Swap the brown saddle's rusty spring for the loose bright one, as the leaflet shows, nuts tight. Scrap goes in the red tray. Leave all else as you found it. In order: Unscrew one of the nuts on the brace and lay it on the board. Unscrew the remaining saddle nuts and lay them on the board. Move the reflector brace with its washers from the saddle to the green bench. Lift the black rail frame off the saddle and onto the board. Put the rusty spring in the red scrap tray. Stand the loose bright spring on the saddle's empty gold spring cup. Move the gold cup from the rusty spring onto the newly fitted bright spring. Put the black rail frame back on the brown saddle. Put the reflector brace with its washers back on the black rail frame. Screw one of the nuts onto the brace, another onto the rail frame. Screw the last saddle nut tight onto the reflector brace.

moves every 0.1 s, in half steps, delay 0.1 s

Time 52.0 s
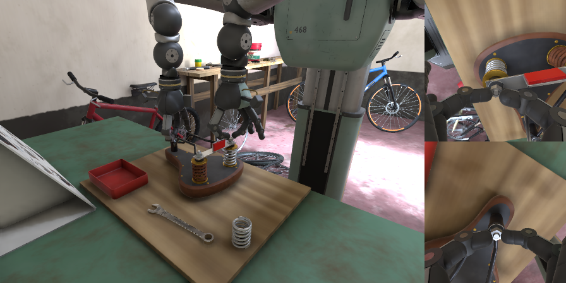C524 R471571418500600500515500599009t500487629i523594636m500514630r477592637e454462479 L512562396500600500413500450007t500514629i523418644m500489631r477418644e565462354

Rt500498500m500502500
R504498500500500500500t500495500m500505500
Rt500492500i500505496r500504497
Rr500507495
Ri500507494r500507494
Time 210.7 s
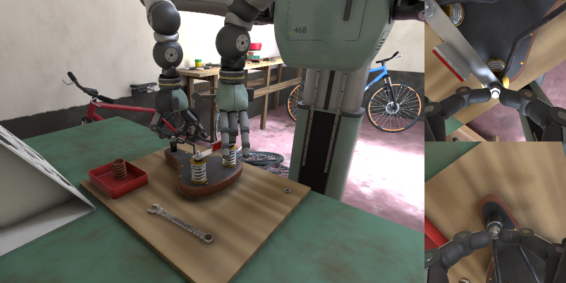C524 R471571418500600500593500537007t500486628i523593637m500511630r477591638e453469482 L511563395500600499496501600008t500513628i523410638m500488630r477409638e563444365

L504500500500508500500
Rt500498500m500501500 Lm500498500
Rt500498500m500502500 Lt500502500
Rt500496500m500504500 Lt500504500m500496500
Rt500494500i500503498m500508500r500504497 Lt500508501i500496498m500495500r500496497
Ri500506495m500506500r500507494 Lt500506500i500493495m500495500r500492495
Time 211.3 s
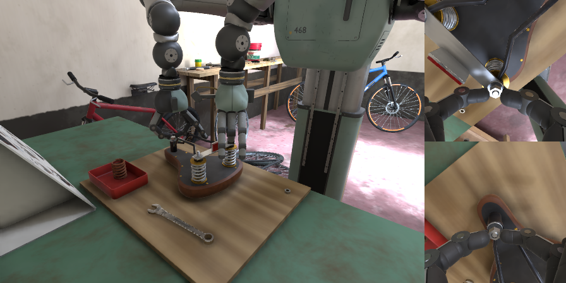C524 R471571418500600500594500534012t500484628i523593637m500514630r477591638e453469482 L511563395500600500502500600012t500515628i523410638m500486630r477409638e563444366

Ri500507494r500509493 Li500491494r500491493
Rr500508494 L502498499501498502500t500502500i500492494r500492494
R502498499498484501500i500505495e501492497 L502498499501466502500
R502498499498462501500t500502501i500506495r500503497 L503500501500422500500t500498501i500496497r500496497
R502496499500448500500t500504501m500496501r500501499 L501500502500394500500t500496501i500498498m500504501
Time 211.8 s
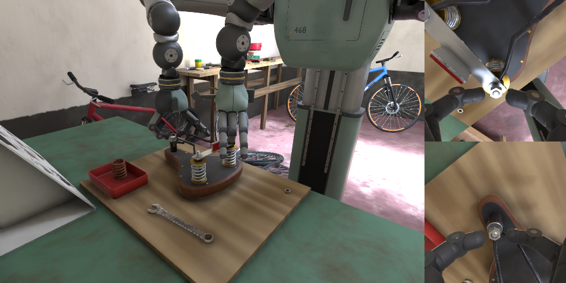C524 R471571418500600500592500538022t500479628i523597634m500519630r477602630e453469482 L511563395500600500492500600023t500521628i523400631m500481630r477399630e564444364

R503498501500444500500t500502500m500498499 L501500502502388499500t500497500i500499499m500502500e502532481
R503498501501446502500t500499500m500500501 L503498501501390497500t500499500m500500501
R503498501501446502500t500502500m500498500 L503498501499390498500t500498500m500502500
R502496499500444500500t500501499m500497499r500502498e502490495 L503498501500388500500t500499499m500503499r500501500
R503498501500446500500t500499500m500499500 L503498501500388500500t500501500m500501500
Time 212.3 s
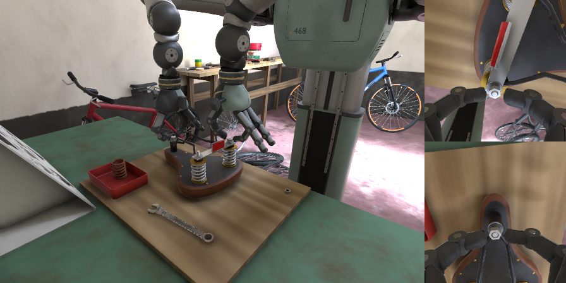C524 R471571418500600500562500578019t500481629i523602630m500518631r477600631e453468482 L511563395500600500411500546018t500518629i523398629m500482631r477397629e564453359

R503498501501446502500t500502500m500497500 L502498499499388498500t500498500m500503500
R503498501501446502500t500504500m500496500 L503498501501390497500t500496500m500505500r500498498
R503498501500460500500m500495500 L503500501500418500500
R504498500500478500500t500504500m500495500 L503500501500462500500t500496500m500505500
R503498501500492500500t500504500m500500501 L503498501500490500500t500496500m500499500
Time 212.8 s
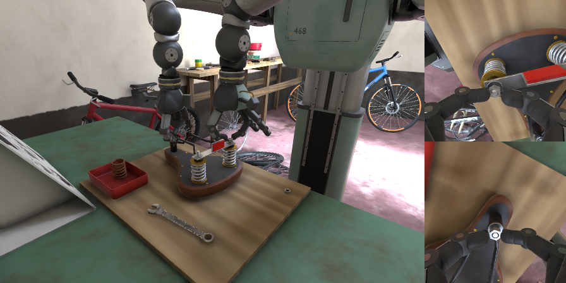C524 R471571418500600500519500598011t500484629i523602629m500513630r477600632e454466481 L511563395500600500412500453011t500515629i523398629m500487631r477402633e565462354

Rm500501500 Lm500499500
R502500499500506500500t500499500m500498499 L502500499500512500500t500500499m500504498e496492506
R503500501500516500500t500501498i500498501m500493496r500501499 L503500501500532500500t500499498i500504503m500507496r500499499
R503500501500530500500i500497503r500499501 L503500501500562500500i500506505r500501500
R503498501500546500500i500496504m500494497r500498501 L503500501499590503500i500506505m500507497r500501501
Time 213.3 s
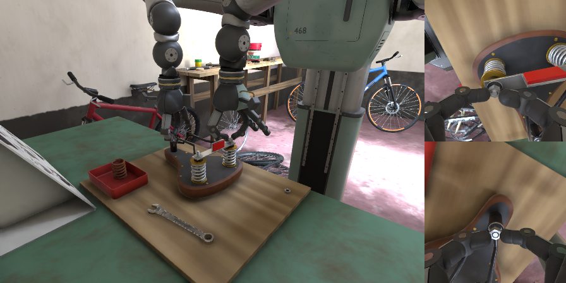C524 R471571418500600500521500598008t500486629i523602630m500512631r477599632e454466481 L511563395500600500409500458009t500513629i523398630m500487631r477401633e565460355

R502498499500552500500t500502499i500494505r500498501e500500496 L502500499499602503500i500505504
R502498499500554500500i500496503r500498501 L502498499501608502500t500498499i500506504r500499499
R502498499500554500500t500503499i500497502m500494498r500494504 L502500499500610500500i500507505m500507497r500501500
R502500499500554500500i500499500m500493497r500493505 L502500499499608503500i500506504m500508497r500502502
R502500499500554500500t500504498m500492496 L502500499501608502500t500497499i500506504m500508496r500505504e496466524
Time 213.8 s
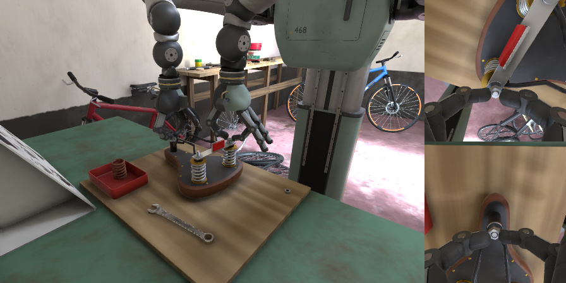C524 R471571418500600500563500578008t500486628i523593637m500511630r477596635e453467481 L511563395500600500412500548008t500514628i523407637m500488630r477404635e564453359

R502500499498552501500t500505498i500501499m500491496r500493504 L503500501501606502500t500496498i500506504m500509495r500507504
R502500499498548501500t500505497i500501499m500490495r500493504 L503500501500598500500i500506504m500510495r500505504
R502500499500544500500i500503498 L503500501500588500500i500505503r500502501
R502500499500530500500t500502499i500502499m500496498r500500501e501498493 L503500501501560502500t500498499i500501500m500504498r500498499
R502500499500514500500t500499500i500502499m500499500r500504498 L503500501501528502500t500501500i500497498m500500501r500498499
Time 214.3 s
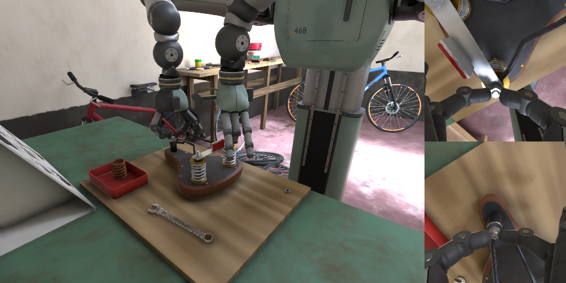C524 R471571418500600500591500540007t500486628i523588641m500511630r477585641e453469482 L511563395500600500488500599008t500514628i523415642m500488630r477409639e563445365

R502500499500488500500m500501500 L503500501500478500500m500499500
R502500499500462500500m500499500 L503500501499426498500t500501500m500501500
R501500502501448502500m500501500 L503500501500396500500i500498499m500500499
R501498502501446502500t500498500m500501500r500501499 L503500501500390500500t500501500m500499500
R503498501500446500500m500502500 L503500501499390498500t500502500m500498500
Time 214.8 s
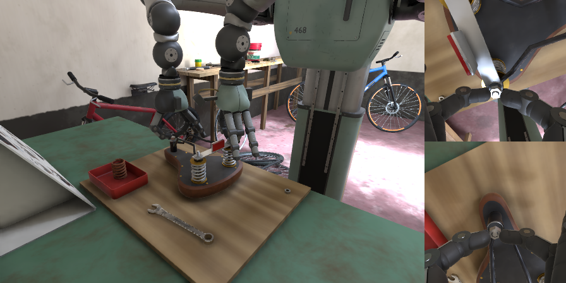C524 R471571418500600500583500555009t500485628i523589640m500512630r477589639e453468482 L511563395500600500455500589010t500515628i523413640m500487631r477408638e564448362

R503500501500446500500m500502500 L503498501499390498500t500502500m500498500
R503500501500444500500e503490492 L501498502500388500500e501530484
R503498501501444502500t500501500i500506496m500499500r500513491 L502498499500388500500t500499501i500486489m500501500r500492493
R503496501501446502500t500505501i500514489m500495500 L502498499500390500500t500495501m500505500r500490492
R504498500502446499500 L503500501501390497500i500487490m500501500
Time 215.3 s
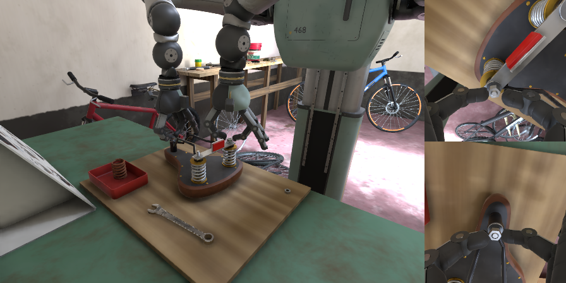C524 R471571418500600500545500589013t500484628i523589640m500514630r477592637e454466481 L511563395499600500400499507014t500517628i523410639m500485631r477407637e565456356

R504498500500460500500m500495500 L503498501499420498500t500495500
R503500501500480500500t500500499m500497498 L503500501500462500500t500500499m500502499
R503500501500492500500t500501498i500499501m500494496r500499500 L503500501500488500500t500499498i500502502m500507497r500501501
R503500501i500496503r500498502 Li500506505m500507497r500503503
R502500499500506500500t500503498i500495504r500497502 L503500501500514500500r500505504
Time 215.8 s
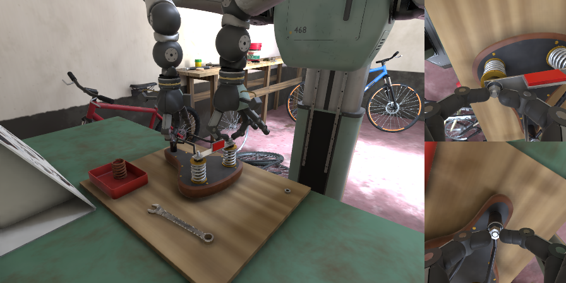C524 R471571418500600500516500599008t500486629i523602630m500512631r477600631e454466481 L511563395500600500413500450008t500513629i523397629m500487631r477398629e565462354

R502500499500516500500i500496503m500495498r500499501 L502500499501532502500t500498499i500506505
R502498499500530500500i500495504 L502500499499560503500i500506505r500503503e498478510
R502498499500546500500i500494504r500501499 L502500499498588501500i500506504r500505503
R503500501500552500500t500503499 L502500499500602500500i500504503r500505504
R503500501500554500500t500504498i500496503m500493497r500499501e500502496 L502500499501608502500
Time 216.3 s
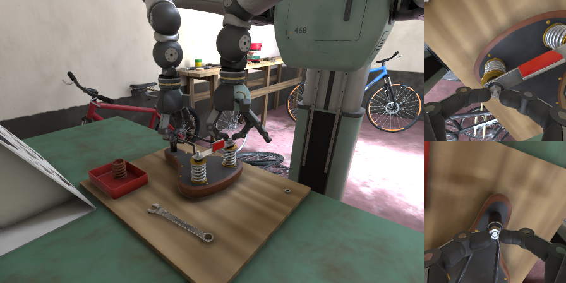C524 R471571418500600500537500593007t500487628i523595636m500512630r477596635e454467481 L511563395500600500400500491008t500514628i523406636m500488630r477403634e565458356

R503500501500554500500i500495503r500496503 L503500501501608502500i500501501r500503502
R503500501500554500500t500505498i500494504m500492496r500495504 L503500501499608503500
R503500501500554500500 L503500501499606503500i500501500r500501500
R503500501500552500500t500506497i500494503m500490495r500497502 L503500501500606500500r500501500
R503500501500550500500i500495503 L503500501500600500500
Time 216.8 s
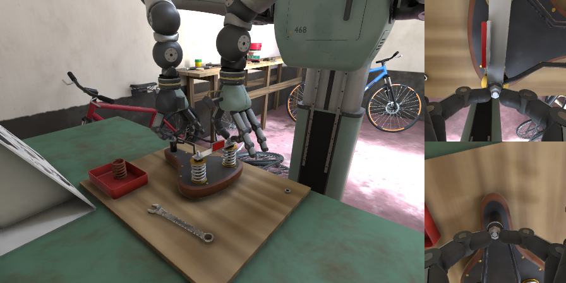C524 R471571418500600500577500563007t500487628i523587640m500511630r477592638e453468482 L511563395499600500438500579008t500513628i523409638m500488630r477409638e564450361

R503500501500544500500i500496502m500491495r500498501 L503500501501588502500m500504498e496474524
R503500501500530500500t500502499i500500501m500496498r500501500e501500497 L504500500501562502500t500499500m500502499
R503500501500514500500t500499500i500503498m500500501 L503500501500530500500t500501500i500500501m500501500r500499500
Rm500501500 Lm500499500
Rt500499500 Li500501501
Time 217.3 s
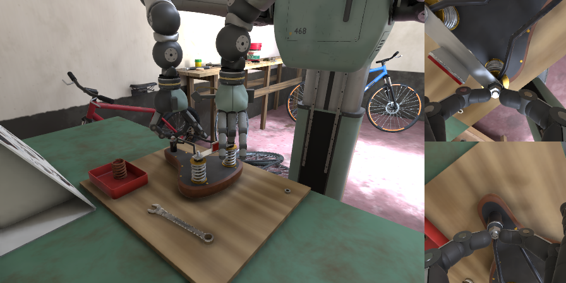C524 R471571418500600500594500535007t500486628i523584643m500511630r477592638e453469482 L511563395500600500501500600008t500514628i523408638m500488630r477409638e563444366

Rt500498500m500502500r500501499 Lt500502500m500498500
Rt500497500m500503500 Lt500503500i500499499m500497500
Rt500493500i500503498m500507500r500504497 Lt500506500m500493500r500498499
Ri500509494m500507500 L504498500i500493495m500494500r500494495
Ri500513492m500505500r500511492 Li500492493r500492494
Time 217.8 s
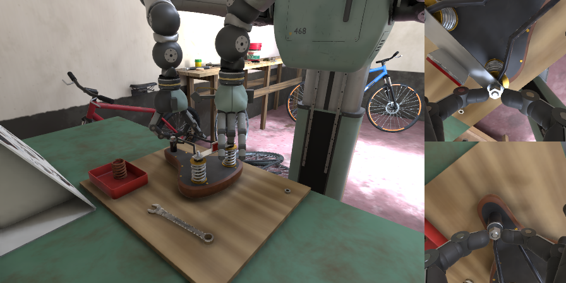C524 R471571418500600500594500535014t500483628i523586641m500515630r477588640e453469482 L511563395500600500501500600014t500516628i523409638m500485630r477408638e563444366

Ri500512491r500509493 Lt500503501i500492493r500492494
Ri500508494 L502498499500496500500i500494495r500494495
R502498499500480500500i500505496 L503498501500460500500r500497497
R502498499501458502500t500503501i500504497m500499500r500507494 L503498501500416500500t500497500i500497498m500501500r500498498
R502498499501448502500t500505501m500495500 L502498499500394500500t500496500m500505500
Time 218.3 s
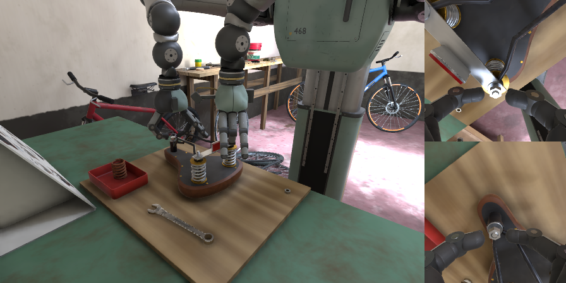C524 R471571418500600500592500540023t500479628i523601631m500519630r477595635e453469482 L511563395500600500489500599023t500521629i523399630m500480630r477400632e563445365

R503498501500446500500t500502500i500499500m500497499 L502500499500388500500t500498499i500501500m500503499r500497497
R503498501500446500500i500499500m500499500 L503500501499388498500t500500501i500501500m500501500r500497497
R503498501500446500500t500499500i500500499m500499500e500490496 L503498501499388498500t500498500i500500499m500502500e499530485
R503498501500446500500t500501499i500500501m500496499r500501499 L503498501500388500500t500499499i500499500m500503499r500497497
R503496501500446500500t500500501i500501499m500499500r500502498 L503498501500388500500t500500499i500499499m500500501
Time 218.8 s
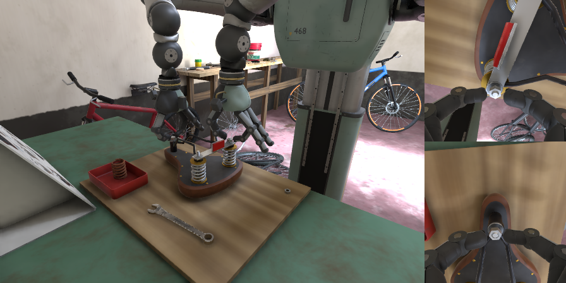C524 R471571418500600500561500579018t500481629i523601630m500517630r477601631e453467481 L511563395500600500409500542018t500519629i523399630m500483630r477401632e564454358

R504498500500446500500t500503500i500501500m500497500 L503500501499388498500t500497500m500503500
R502498499501450502500t500505501m500496501r500502498 L503498501501394497500t500496501m500504501
R503498501501464502500t500505500 L503498501500428500500i500499500r500496496
R503498501500482500500t500505500m500495500 L503498501500470500500t500496500m500505500
Rt500504500m500501500 L503498501500492500500t500496500m500499500
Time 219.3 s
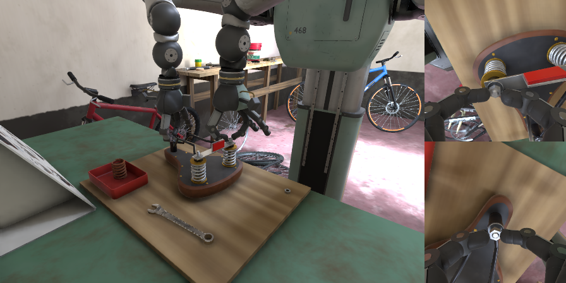C524 R471571418500600500520500598010t500485629i523603629m500513631r477600631e454466481 L511563395500600500412500452010t500515629i523398629m500487631r477402633e565462354

Rt500500499m500498499 Lt500501499m500501499
R502500499500506500500t500502498i500498501m500494497r500501499 L502500499500516500500t500499498i500502502m500505497r500497497
R503500501500518500500i500496503r500499501 L504500500500538500500t500499498i500504503m500507497r500499499e497484508
R503498501498534501500i500496504r500498502 L502500499498568501500i500505504r500500499
R503498501498546501500i500494505r500498502e501500497 L502500499499594503500t500498499i500504504r500501500
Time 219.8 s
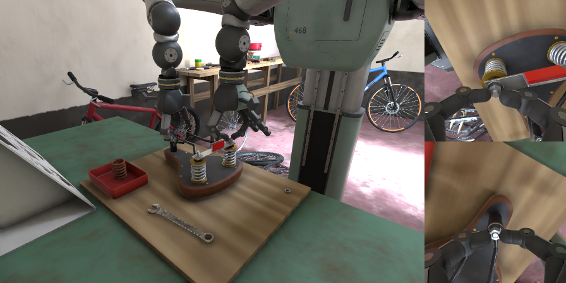C524 R471571418500600500523500597008t500486629i523601631m500512631r477599632e454466481 L511563395500600500408500461008t500514628i523398630m500488630r477403634e565461355

R502500499500552500500i500494505 L502500499501606502500i500506505
R504500498500554500500r500498501 L502500499501608502500t500497499i500506505m500507497r500500499
R502500499500554500500t500503498i500496503m500494497r500498501 L502500499501606502500t500496498i500506505m500508496r500499500
R502500499500552500500i500496503r500498501 L502500499499606503500i500504503m500509496r500499500
R502500499500552500500 L503500501498608501500t500495498m500510495r500500499
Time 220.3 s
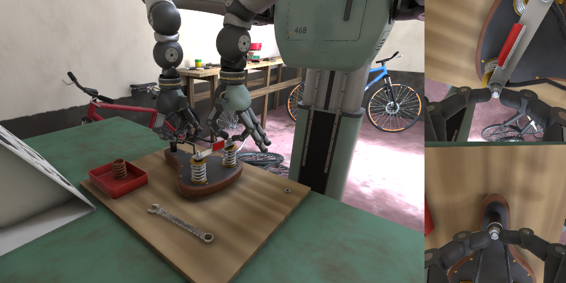C524 R471571418500600500565500576008t500486629i523594636m500511631r477594636e453467482 L511563395500600500414500551008t500514628i523406637m500488630r477409638e564453358

R502498499500552500500i500496502m500493496r500502499 L503500501500608500500t500494497i500502501r500502501e494466528
R502498499498548501500 L503500501500598500500i500501501r500503502
R502498499498542501500i500498501r500502499 L503500501501584502500t500496498m500509496r500499500
R502498499500528500500t500501500i500501500m500497499r500499501 L503500501501554502500t500498499m500503498
Rt500499500i500502499m500501500 Lt500501500m500499500
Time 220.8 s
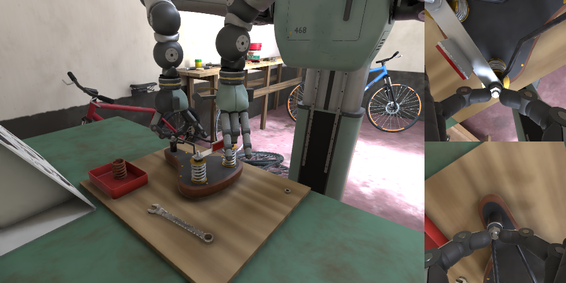C524 R471571418500600500592500539007t500486628i523589639m500511630r477593637e453469482 L511563395500600500491500600008t500514628i523411640m500488630r477413641e563445365

R502500499500482500500i500502499e502492495 L503500501500466500500
R502500499500458500500m500500499 L503500501499416498500m500500501
R503498501500448500500m500500501 L503500501500394500500m500500501
R503498501500446500500t500498500m500502500 L503498501500390500500t500503500m500498500r500499500
R501498502501444502500 L503500501500388500500e499532480
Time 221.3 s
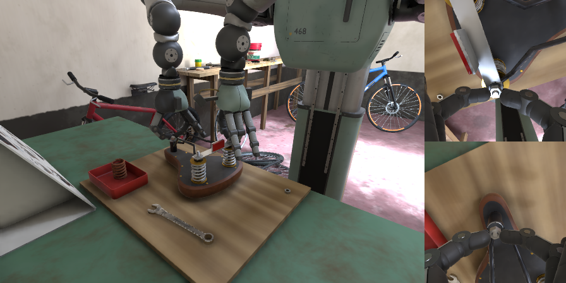C524 R471571418500600500582500557009t500485628i523591638m500512630r477591639e453468482 L511563395500600500452500588010t500515628i523410640m500487631r477410639e564449362

R501498502501444502500m500502500 L501500502502390499500t500503500
R502498499500446500500 L501498502502388499500t500501500i500497498r500498498
R504500500500446500500t500502500i500511491m500499500r500512490 L504498500499388498500t500498501i500487490m500501500r500487490
R504498500500446500500t500505500m500495500 L504498498499390498500t500494501m500505500
R503498501500448500500 L503498501499396498500e500528491
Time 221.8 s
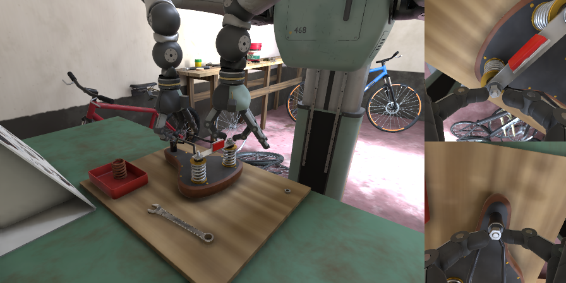C524 R471571418500600500543500590013t500484628i523593637m500514630r477592638e453467481 L511563395500600500400500502014t500517628i523407637m500485631r477410639e565458356

R503498501500464500500t500504500m500495500 L503498501500430500500t500495500m500502500
R503498501501482502500t500500499m500498499 L503500501500470500500t500500499m500502499
Rt500502498i500497502m500495496r500497502 L503502501500490500500t500498498i500500499m500505497r500500499
Ri500494505r500494505 L503502501500498500500i500502502r500502502
R502500499500508500500m500494497r500494505 L502500499500516500500t500497498i500503502m500506497r500503502
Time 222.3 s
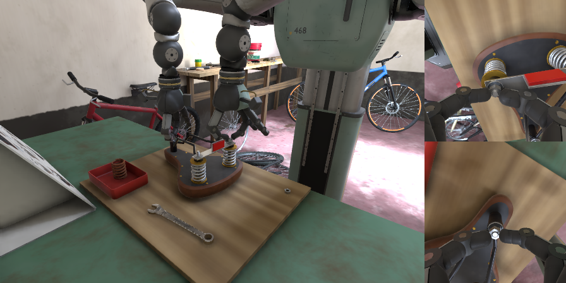C524 R471571418499600500516500599008t500487629i523602630m500512631r477602630e454466481 L511563395500600500413500450008t500513629i523400631m500488631r477400631e565462354

R502500499500518500500t500503499i500495504r500495504e500496496 L502500499500538500500i500502501r500502501
R503498501500534500500t500504498i500494505m500493497r500494505 L502500499498568501500i500501501
R502498499500546500500i500493505m500492497r500493505 L503500501499594503500i500504503r500499499
R502500499499552498500 L503500501501604502500i500505504
R502500499498554501500t500506497i500494504m500491495r500494504 L503500501500608500500i500502502e497466517
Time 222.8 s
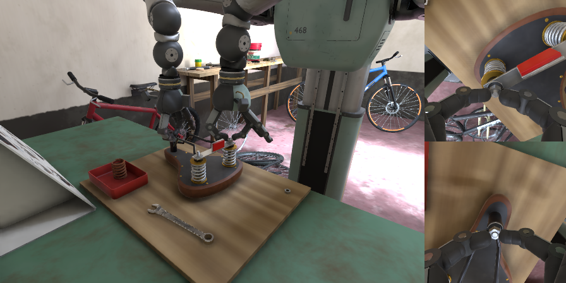C524 R471571418500600500539500592007t500487629i523593637m500512630r477593637e454466481 L511563395500600500400500495008t500513629i523403634m500488630r477408638e565458356

R502500499500554500500i500494504m500490495r500493504 L503500501500608500500i500501501
R502500499500554500500i500493504r500493504 L503500501501608502500
R502500499500554500500 L503500501501606502500i500499499
R502500499498554501500i500496502r500494503e500502500 L503500501499604503500
R503500501498550501500i500496502 L503500501499598503500
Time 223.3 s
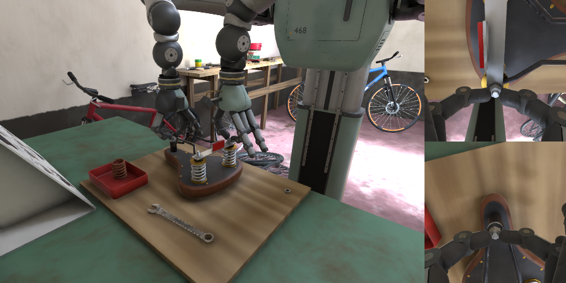C524 R471571418500600500578500562007t500487629i523584642m500512630r477584642e453468482 L511563395500600500442500581008t500513629i523406637m500488630r477408638e564450361

R503500501500542500500t500505497m500491496 L503500501500586500500t500498499m500505498
R502500499500526500500t500502499i500499500m500497499r500501500 L504500500500554500500t500499500i500498498m500502500r500499499
R502500499500512500500t500499500i500502499m500501500r500503498 L503500501500524500500t500501500i500498499m500499500r500499500e496490511
R502500499500504500500 L504500500500508500500
Rt500498500m500501500r500502499 Lt500502500m500499500
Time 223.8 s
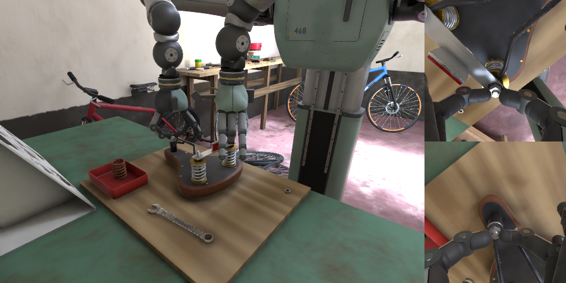C524 R471571418500600500594500535007t500487629i523581644m500512630r477582644e453469482 L511563395500600500501500600008t500513629i523409639m500488630r477409639e563444365

Rm500502500 Lt500502500m500498500r500499500
R503498501t500497500m500503500 Lt500504500m500497500r500502501
Rt500494500i500506497m500508500r500505497 Lt500506500i500497498m500494500r500497498
Rt500494500i500512492r500512493 Li500494495r500494495
Ri500513491m500504500r500513491 Li500493494
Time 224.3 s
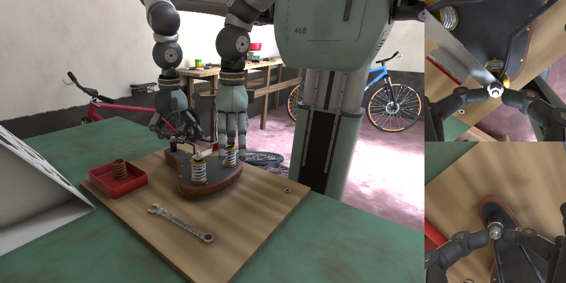C524 R471571418500600500594500534014t500484629i523584642m500515630r477584642e453469482 L511564395500600500502500600015t500517629i523406637m500484630r477410639e563444366

Ri500511492r500512491 Li500496496r500495496
R503498501500486500500i500509493r500507494 L502498499500470500500i500496497r500496497
R503498501500464500500t500502500i500507494r500507494 L500500500500426500500t500498500i500494495r500493494
R503498501500450500500t500504500m500497500r500507494 L501500502500396500500t500496500m500504500
R502498499501444502500t500501500i500502498m500499500 L503500501500388500500t500498500i500496496m500502499
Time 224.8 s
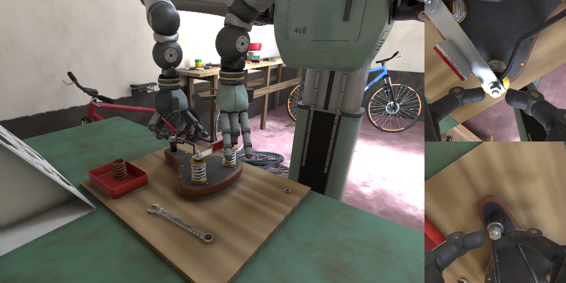C524 R471571418500600500589500545023t500479628i523600631m500520630r477597634e453469482 L511564395500600500477500597022t500520628i523402633m500481630r477403634e563446364

R502498499501444502500t500502499i500498502m500496498r500503498 L503498501500388500500t500497499i500501500m500505498r500499499
R504498500500446500500t500502500i500501500m500498500r500503497e502490495 L503498501500388500500t500499500i500499499m500502500r500497497
R504498500500446500500t500499500 L503498501499390498500i500499499m500502500r500498498
R503498501500446500500t500502499i500497502m500496499r500499500 L503498501501388497500t500498499i500503502m500505498r500500499e500530487
R503498501500446500500t500501501i500499500m500498501r500501499 L502500499500388500500t500498501i500499499m500502501r500497497
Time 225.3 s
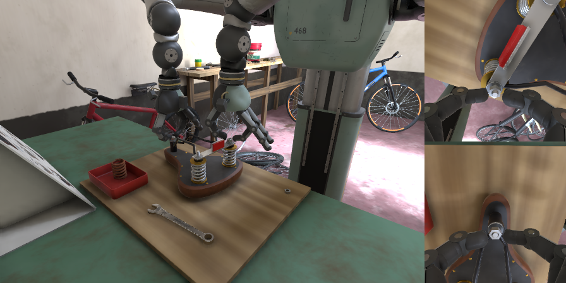C524 R471571418500600500555500584016t500482628i523603629m500516630r477601630e454467481 L511564396500600500404500528015t500517628i523398630m500485630r477401632e564456357

R503498501500446500500t500504501i500501499m500496501 L502500499500390500500t500496500m500504501
R503498501501458502500t500504501m500497501 L503498501500418500500t500496501m500498502
R503498501501478502500t500504500m500496500 L503498501500458500500t500496500
R503498501500492500500t500504500i500504496m500495500 L503500501500486500500t500496500
R502498499500496500500t500499500m500499500 Lt500501500m500501500
